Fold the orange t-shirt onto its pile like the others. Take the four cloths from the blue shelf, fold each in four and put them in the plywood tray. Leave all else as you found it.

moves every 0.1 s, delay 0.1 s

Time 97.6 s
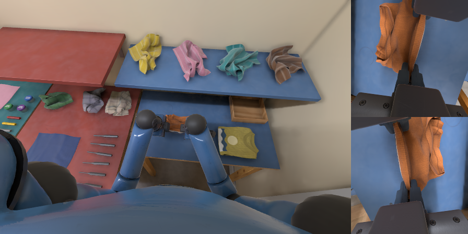C559 R514673328496595530510471595008e548653247 L486673332526593527490530405008e446653249

L500499497
R500500500
hold
hold
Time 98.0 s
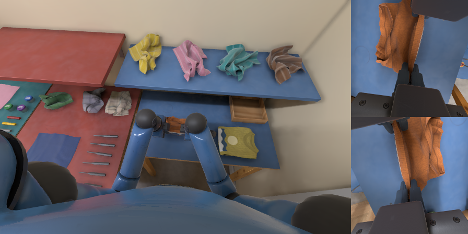C559 R514672327496596528510473596008e548652247 L486672330525594524490528404008e446653249

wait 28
R500498500 L500498500
R500493500e500494500 L500493500e500494501
R500487500e500487500 L500487500e500487500
R500482499e500482500 L500482500e500482500
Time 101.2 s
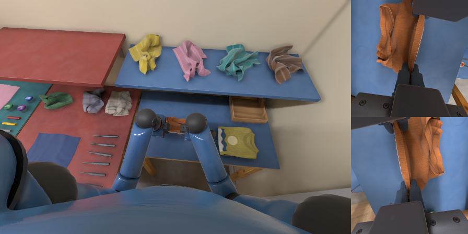C559 R514672327496596528510473596008e548651247 L486672330525594524490528404008e446652250

R500478499e500480501 L500478499e500480501
R500475499e499479502 L500475499e501479502
R500476500e499479502 L500476500e501480502
R500479500e500480501 L500479500e500480501
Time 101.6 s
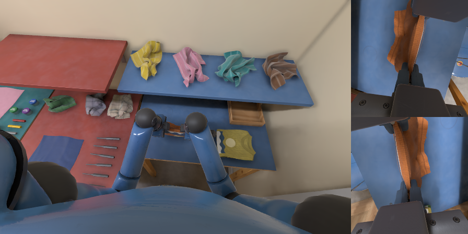C559 R514671327496596528510473596008e547652248 L486671330525594524490528404008e446653250

R500480500e500480500 L500480500e500480500
R500481500e500480499 L500481500e500480500
R500481500e500480500 L500481500e500480500
R500480500e500480500 L500480500e500480500
